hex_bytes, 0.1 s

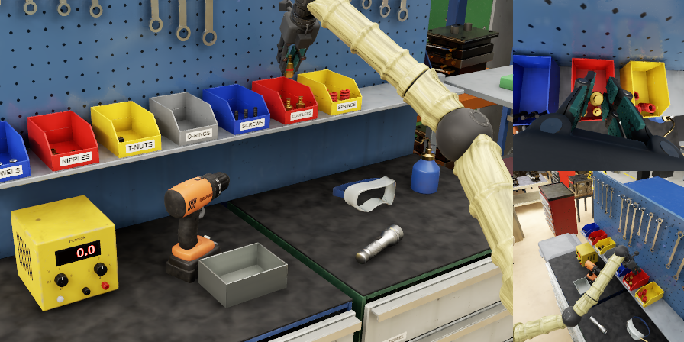R 92 464 1831, -18 83 53, 95 1 31, 21. Camera 877, 1 39 92, 100 -2 0

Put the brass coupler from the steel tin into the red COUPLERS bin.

805800806800800800E3B
